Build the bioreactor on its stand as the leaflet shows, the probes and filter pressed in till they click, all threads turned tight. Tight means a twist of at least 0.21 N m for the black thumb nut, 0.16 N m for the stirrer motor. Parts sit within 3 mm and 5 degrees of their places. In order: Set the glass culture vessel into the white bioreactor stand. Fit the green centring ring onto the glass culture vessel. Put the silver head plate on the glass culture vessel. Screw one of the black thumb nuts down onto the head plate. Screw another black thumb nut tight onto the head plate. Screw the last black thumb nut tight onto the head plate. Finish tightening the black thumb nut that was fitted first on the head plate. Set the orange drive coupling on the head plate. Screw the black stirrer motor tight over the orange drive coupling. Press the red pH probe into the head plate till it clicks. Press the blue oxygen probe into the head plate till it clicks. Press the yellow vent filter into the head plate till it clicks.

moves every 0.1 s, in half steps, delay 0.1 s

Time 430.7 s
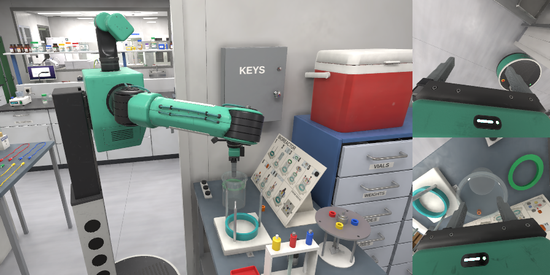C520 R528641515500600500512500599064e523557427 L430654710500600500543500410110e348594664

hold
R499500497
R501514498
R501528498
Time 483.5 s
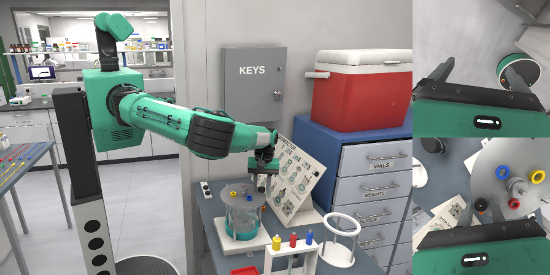C520 R548634466499600500400499496035e499550392 L430654710500600500543500410110e348594664

R499500497500390500500
R498500499500390500500
R498498499500392500500e503494504 Le504502502
R498498499500392500500
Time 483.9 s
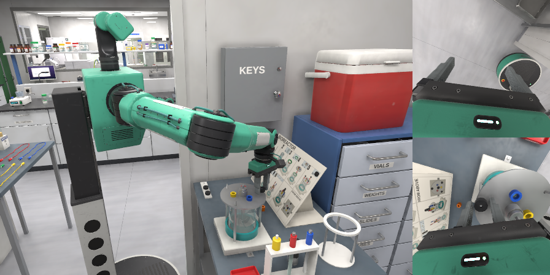C520 R548635466500600500433500426035e499550392 L430654710500600500543500410110e348594664

R498498499500390500500
R496498498501390503500
R499498497501392503500
R499498497500392500500e505496503
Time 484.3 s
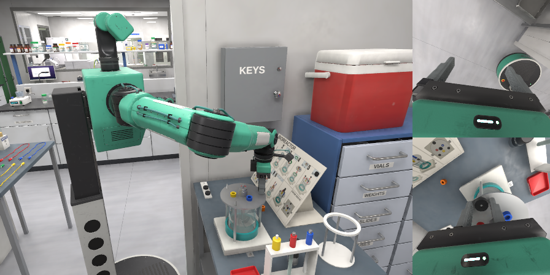C520 R549635466499600500505500400035e499550392 L430654710500600500543500410110e348594665

R498500499500390500500
R498498499500390500500
R498500499502392501500
R498498499502392501500e503496504 Le504502502
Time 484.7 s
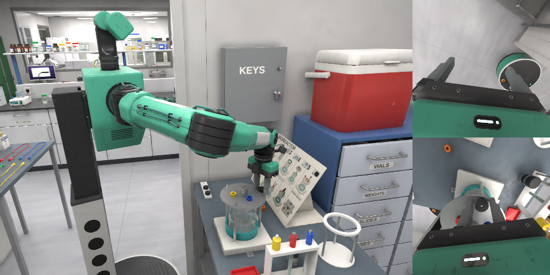C520 R549635466500600500568500426035e499550392 L430654710500600500543500410110e348593664

R499498497500392500500
R498498499500390500500
R496498498499390502500
R498498499499390502500
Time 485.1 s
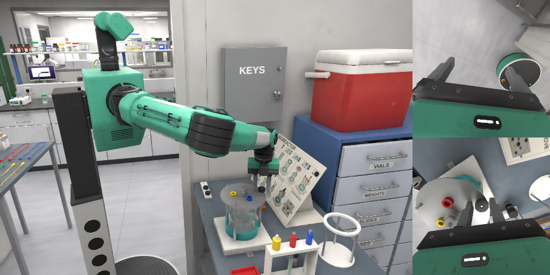C520 R548635466500600500600500496035e499550392 L430654710500600500543500410110e348593665

R499498497502390501500e504494505 Le504502502
R498500499502392501500
R498498499500392500500
R498498499499390502500
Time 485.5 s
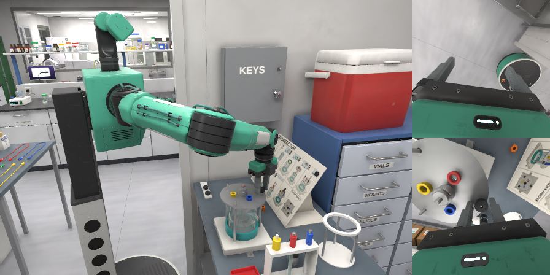C520 R549635466500600500573500568035e499549392 L430654710500600500543501410110e348593665

R499498497499390502500
R498500499500392500500e503496506
R496500498500402500500
R498498499500438500500
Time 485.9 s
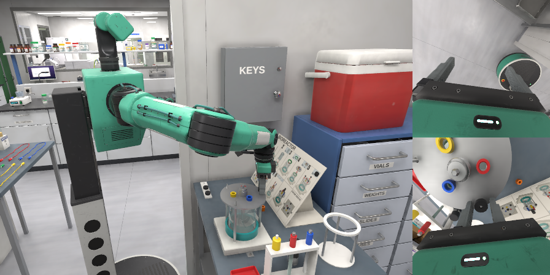C520 R549635466500600500504500600035e499549392 L430654710500600500543500410110e348593665

hold
hold
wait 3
R498496499
hold
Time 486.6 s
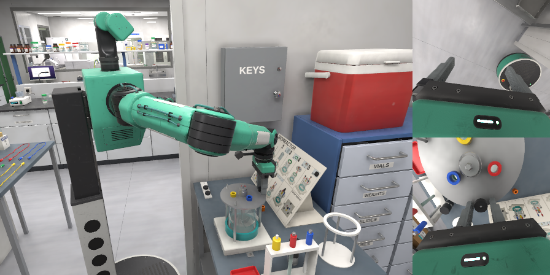C520 R549635466500600500486500599035e499549392 L430654710500600500543500410110e348593665

hold
R499498497500506500480
R499498497500542500500
R498500499500582500500
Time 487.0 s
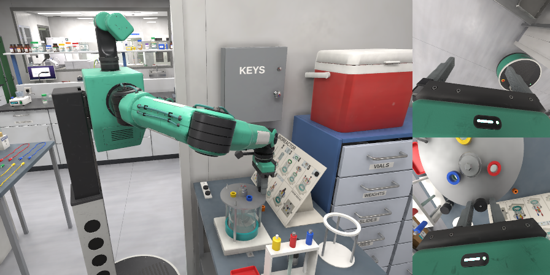C520 R549634466500600500487500599028e499549392 L430654710500600500543500410110e348593665

R498500499500604500500
R498500499501608498500e501498503
R498500499501610498500 Le504510497
R498500499501608498500e502496505
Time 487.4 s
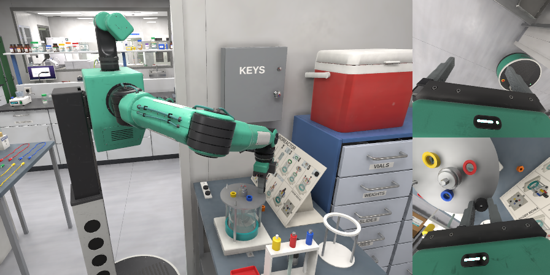C520 R549634466500600500560500580027e499549392 L430654710500600500543500410110e348594665

R498498499501608498500
R498498499501608498500
R498498499499608497500
R498498499499608497500
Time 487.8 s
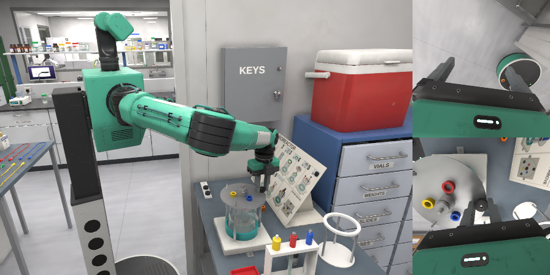C520 R549634466499600500599501515027e499550392 L430654710500600500543501410110e348594664

R498498499499608497500e502500505
R498498499501608498500
R496498498499608497500
R496498498499608497500e504500502
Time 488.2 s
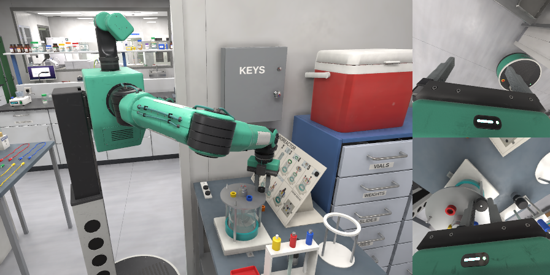C520 R549634466499600500586501449027e499550392 L430654710500600501543501410110e348594664

R496498500499608497500
R496498500498608499500
R496498500500608500500
R496498500500608500500e504496505 Le504502502
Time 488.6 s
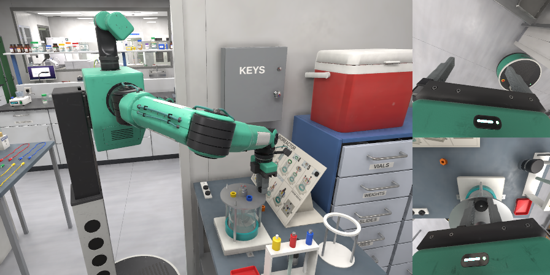C520 R549634466500600500525500403027e499550392 L430654710500600501543501410110e348594664

R496498500498608499500
R496498500498610499500
R496498500500610500500
R496498500500608500500
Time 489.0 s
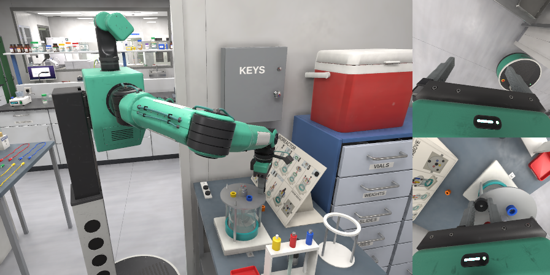C520 R549634466500600500441500419027e498550392 L430654710500600500543501410110e348594665

R496498500500608500500e507498504
R497498501500608500500
R497498501500608500500
R497498501499602497500
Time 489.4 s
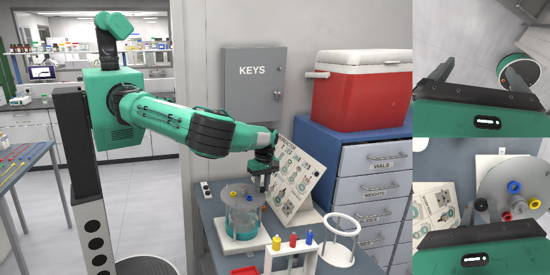C520 R549634466499600500401499484027e499550392 L430654710500600501543501410110e348594664

R497498501499570497500
R497498501501528498510
R497498501500468500508e503494504 Le504502502
R498498499500420500500
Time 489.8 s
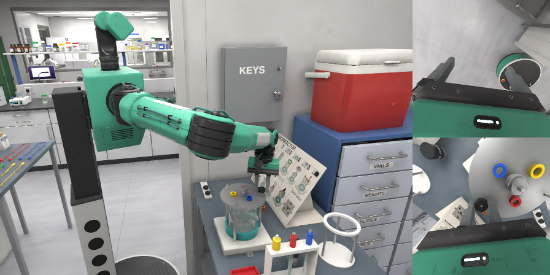C520 R549634466500600500403500524034e498551392 L430654710500600501543501410110e348594664

R498498499500396500500
R497498496500390500500
R499498497500390500500e505496503
R499498497500390500500 Le505508498
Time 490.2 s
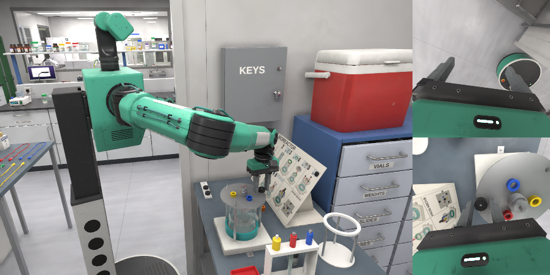C520 R549634466500600500413500450035e498550392 L430654710500600500543500410110e348593665

R498498499499392502500
R496500498499392502500e505500503
R498498499502390501500
R498500499502390501500
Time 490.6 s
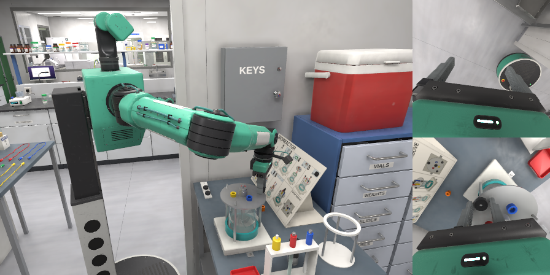C520 R549634466500600500464500407035e499550392 L430654710500600500543500410110e348594664

R498500499500392500500e504496505 Le504502502
R498498499500390500500
R498496499500390500500
R499498497499390502500
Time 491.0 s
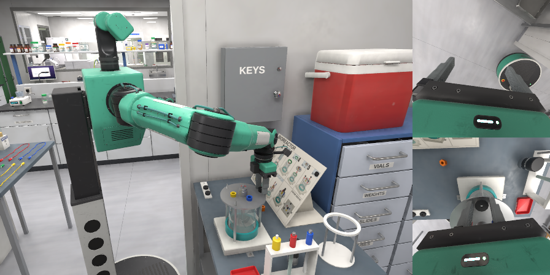C520 R549634466500600500550500414035e499550392 L430654710500600500543500410110e348594664

R499500497499390502500
R498500499502392501500e504496505 Le504504500
R498498499502392501500
R498496499500390500500
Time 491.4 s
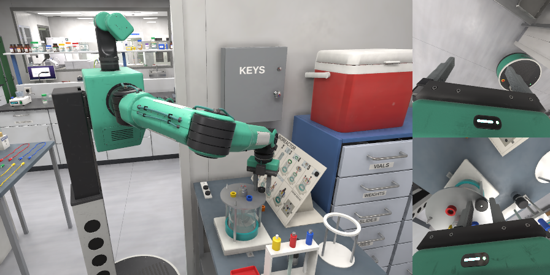C520 R549635466500600500597500475035e499549392 L430654710500600500543501410110e348594664

R496498498499390502500
R498500499499390502500
R498500499502392501500e504494505 Le504504500
R498498499502392501500
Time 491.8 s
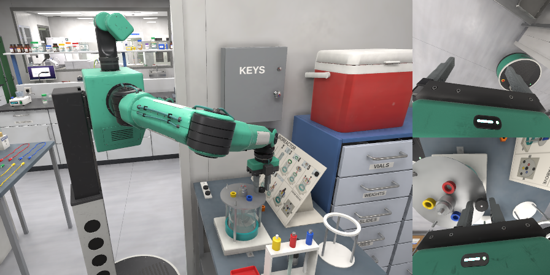C520 R549634466500600500586500551035e499549392 L430654710500600500543500410110e348594664

R499496497500390500500
R497500496499390502500
R498500499499390502500
R498498499500398500500e503496506
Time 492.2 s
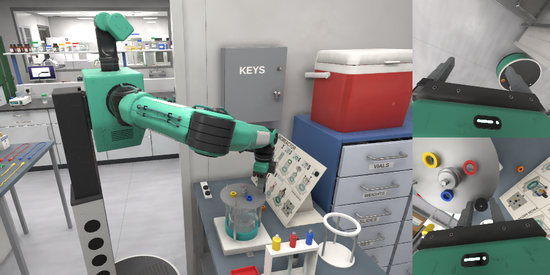C520 R549634466500600500533500594035e499549392 L430654710500600500543500410110e348594664

R498498499500434500500
hold
hold
hold
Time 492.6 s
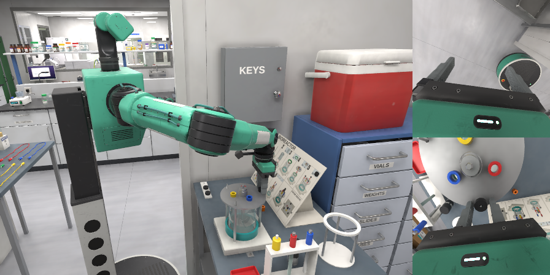C520 R549634466500600500485500599035e499549392 L430654710500600500543500410110e348594664

R498500499500544500481
R498500499500586500500
R498498499501606498500
R498498499501608498500e501500503
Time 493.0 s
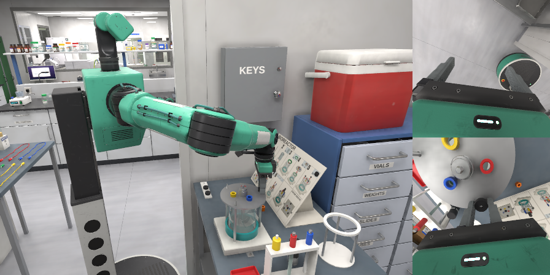C520 R549634466499600500524500597027e499549392 L430654710500600501543501410110e348594664

R498498499501610498500
R498498499501610498500
R498498499501608498500e500498504
R498498499501608498500
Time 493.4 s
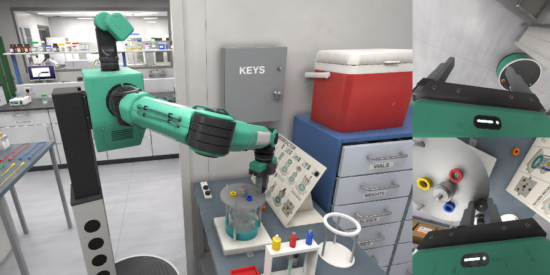C520 R549634466500600500580500559027e499550392 L430654710500600500543501410110e348594664

R498498499501608498500
R498498499499608497500
R496498498499608497500e502500505
R496498498499608497500
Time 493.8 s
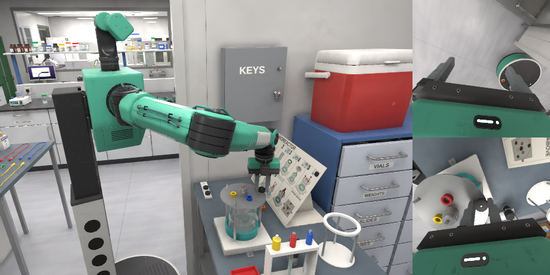C520 R549634466499600500599501486027e499550392 L430654710500600500543500410110e348594664

R496498498501608498500
R496498498501608498500
R496498498499608497500e504496505 Le504502502
R496498500498608499500
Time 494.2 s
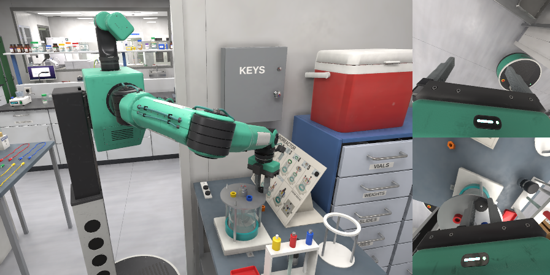C520 R549635466500600501560501420027e498550392 L430654710500600500543501410110e348594664

R496498500498610499500
R496498500500610500500
R496498500500608500500
R496498500500608500500e505498503
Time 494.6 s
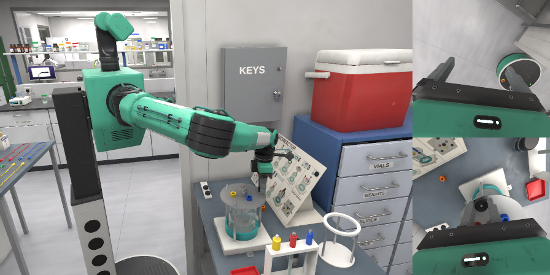C520 R549635466500600500476500403026e498550392 L430654710500600500543501410110e348594665

R496498500498608499500
R496498500498608499500
R496498500500608500500
R496498500500608500500e503498504 Le504502502
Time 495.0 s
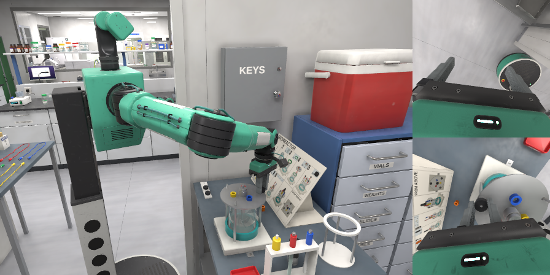C520 R549635465500600500420500440026e499550392 L430654710500600501543501410110e348594664

R497498501501608498500
R497496501501602498500
R497496501500570500500
R497496501500528500510
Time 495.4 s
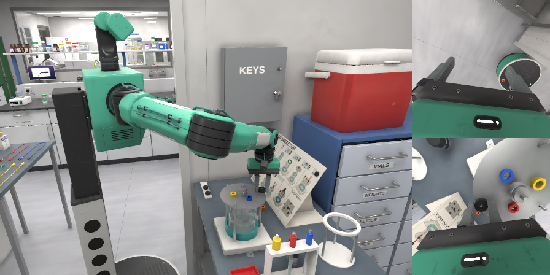C520 R549635465500600500402500519026e498551392 L430654710500600501543501410110e348594665

R497496501500468500508
R497496501500420500500e505496503
R498500499500396500500
R499500497502392501500
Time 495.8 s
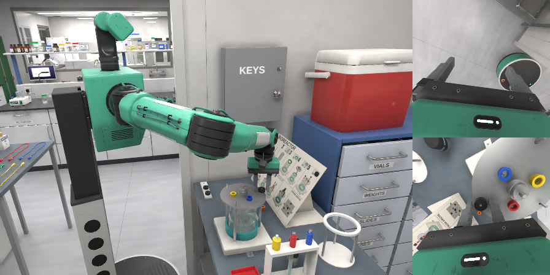C520 R549634466500600500401500488034e499550392 L430654710500600500543500410110e348593665

R497500496499392502500
R499498497500390500500e504494505 Le504502502
R498498499500390500500
R498498499500390500500
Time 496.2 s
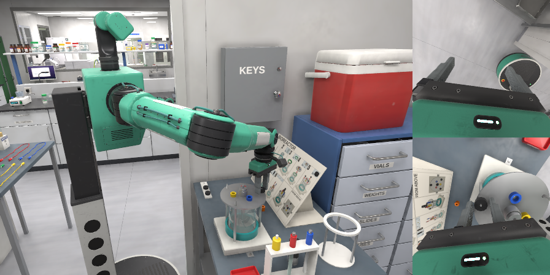C520 R549635466500600500431500428034e499550392 L430654710500600500543501410110e348593665

R496498498499390502500
R498498499501390503500
R498498499502392501500e503496504 Le504504500
R498500499502392501500
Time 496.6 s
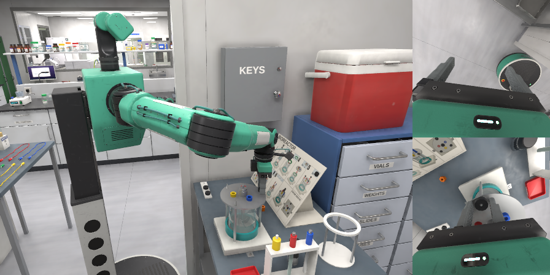C520 R549634466499600500503500400034e499550392 L430654710500600500543501410110e348593665

R498498499500390500500
R499500497500390500500
R499498497500390500500
R499498497500392500500e504494505 Le504504500
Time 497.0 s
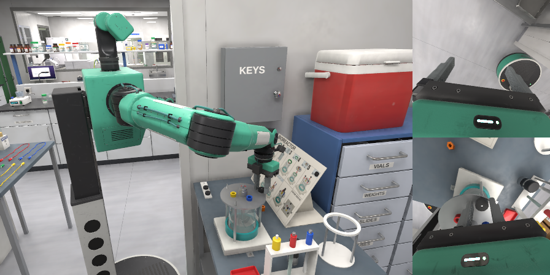C520 R549634466500600500573500432034e499550392 L430654710500600500543500410110e348594665

R498498499500392500500
R498498499501390503500
R496500498501390503500
R498500499500390500500
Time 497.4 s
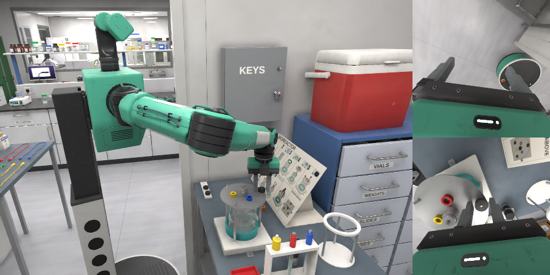C520 R549634466500600500600500504034e499549392 L430654710500600500543500410110e348594665

R498498499500392500500e502494505
R498498499499392502500
R498498499499392502500
R496500498500390500500
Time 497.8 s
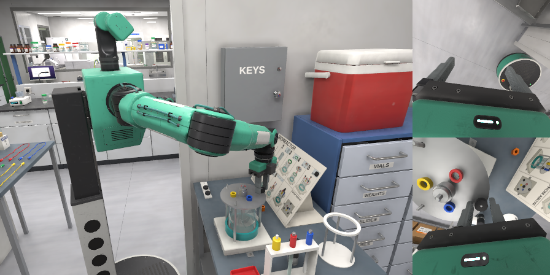C520 R549634466500600500560500580034e499549393 L430654710500600500543500410110e348594665

R498498499502390501500
R499498497502398501500e504494505 Le504504500
R499498497500434500500
R498498499
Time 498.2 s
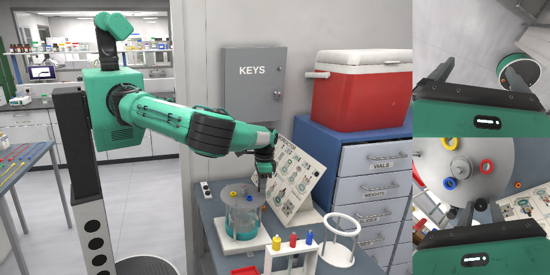C520 R549634466500600501490499599034e499549392 L430654710500600500543500410110e348594665

hold
R498500499500500500500
hold
hold
R498498499500544500481
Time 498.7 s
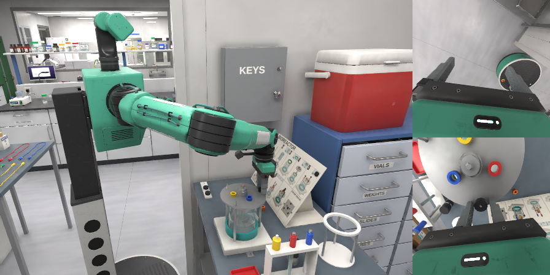C520 R549634466500600500485500599034e499549392 L430654710500600500543500410110e348594665

R498498499500588500500
R498498499500608500500
R498498499501608498500
R498498499501608498500e503500504
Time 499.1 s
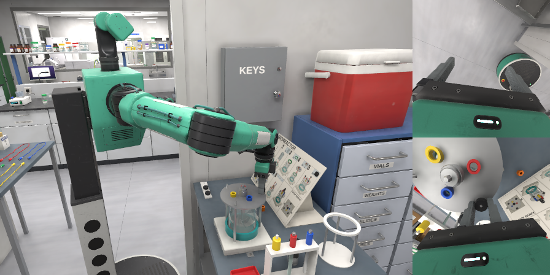C520 R549634466500600500543500590027e499549392 L430654710500600500543501410110e348594665

R498498499500608500500
R498498499500608500500
R498498499501608498500
R498498499499608497500e503496504 Le504502502
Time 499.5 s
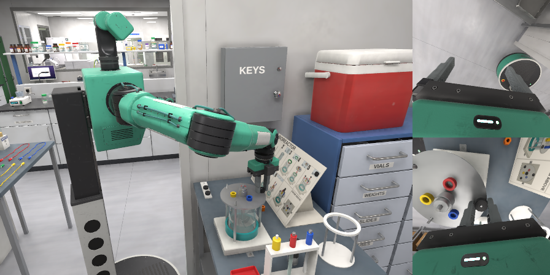C520 R549635466499600500597500524027e499550392 L430654710500600500543501410110e348594664

R496498498499608497500
R496498498499608497500
R496498498501608498500
R496498498501608498500
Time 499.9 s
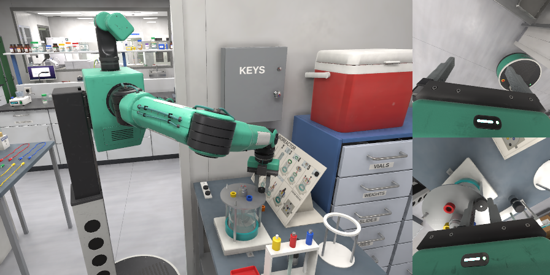C520 R549635466500600500591500458027e499550392 L430654710500600500543501410110e348593665

R496498498498608499500e504496505 Le504504500
R496498498498610499500
R496498500498608499500
R496498500498608499500
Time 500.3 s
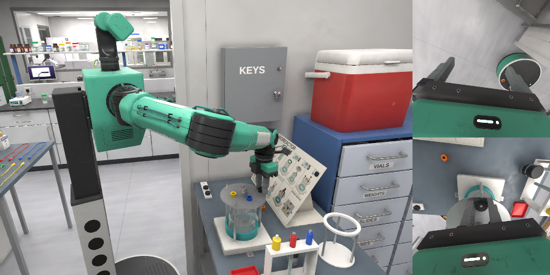C520 R549635466500600500534501406027e499550392 L430654710500600500543501410110e348594665

R496496500498608499500e505500503
R496496500498608499500
R496496500500608500500
R496496500500608500500e505498503
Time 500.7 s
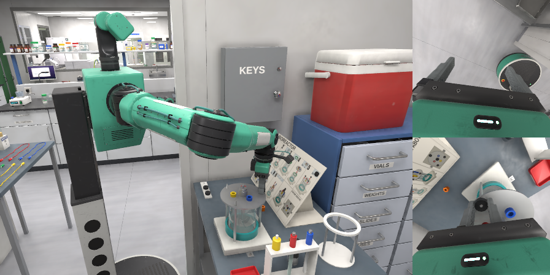C520 R549635466500600500449500414027e498550392 L430654710500600501543501410110e348593665

R496496500500608500500
R496496500498608499500
R497496501499610497500
R497496501501608498500e504496505 Le504502502
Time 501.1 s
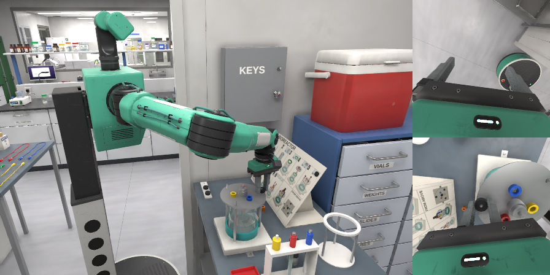C520 R549635465500600500403500475027e499551392 L430654710500600500543501410110e348593665

R497496501501602498500 Le504510500
R497496501500570500500
R497496501500528500510
R497496501500468500508
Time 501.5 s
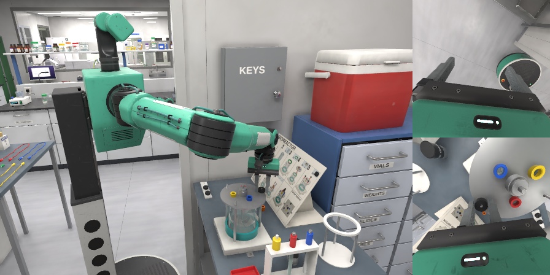C520 R549634466500600500403500525037e499550392 L430654710500600500543501410110e348594664

R496498498500420500500
R498500499500396500500
R499500497500392500500e505496503
R499498497500390500500
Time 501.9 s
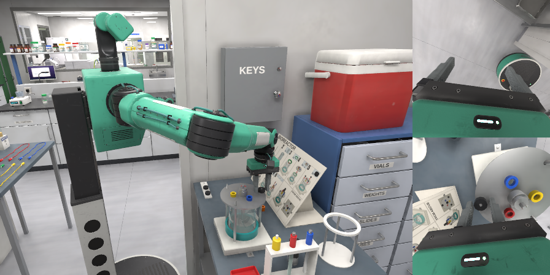C520 R549634466500600500408500460035e499550392 L430654710500600500543500410110e348594664

R499498497500390500500
R496500498499390502500
R498498499499390502500e504496505 Le504502502
R498498499502390501500
